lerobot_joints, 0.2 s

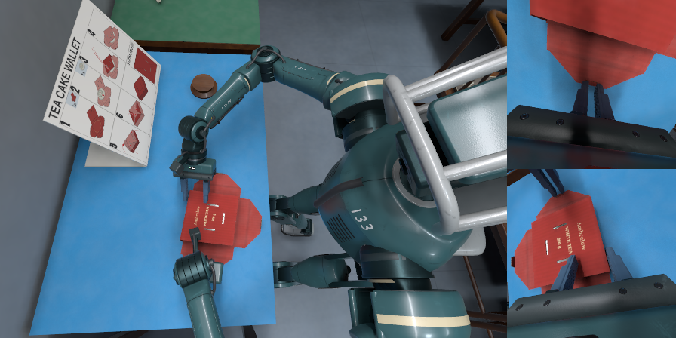R joints 66 43 -76 99 -81 58 -36, 466 -62 41, 1 65 -76, 99 -12 -9, 50. L joints 89 39 -103 107 -95 77 -26, 428 144 15, 0 0 -100, -100 7 0, 11. Torso joints 324. Base. Camera 346 161 798, -6 -39 -92, -100 -1 7
{"right_j1.pos": 65.5, "right_j2.pos": 43.4, "right_j3.pos": -75.8, "right_j4.pos": 98.9, "right_j5.pos": -81.0, "right_j6.pos": 57.6, "right_j7.pos": -35.6, "right_grip.pos": 45, "left_j1.pos": 88.7, "left_j2.pos": 39.0, "left_j3.pos": -102.6, "left_j4.pos": 106.7, "left_j5.pos": -94.7, "left_j6.pos": 77.4, "left_j7.pos": -25.7, "left_grip.pos": 10, "t1.pos": 324.5, "forward.pos": 0.0, "left.pos": 0.0, "turn_left.pos": 0.0}

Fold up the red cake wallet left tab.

{"right_j1.pos": 65.1, "right_j2.pos": 43.1, "right_j3.pos": -76.5, "right_j4.pos": 98.9, "right_j5.pos": -82.3, "right_j6.pos": 57.2, "right_j7.pos": -35.4, "right_grip.pos": 45, "left_j1.pos": 89.6, "left_j2.pos": 40.0, "left_j3.pos": -102.2, "left_j4.pos": 106.9, "left_j5.pos": -93.8, "left_j6.pos": 78.4, "left_j7.pos": -26.7, "left_grip.pos": 10, "t1.pos": 323.9, "forward.pos": -0.1, "left.pos": 0.1, "turn_left.pos": 0.0}
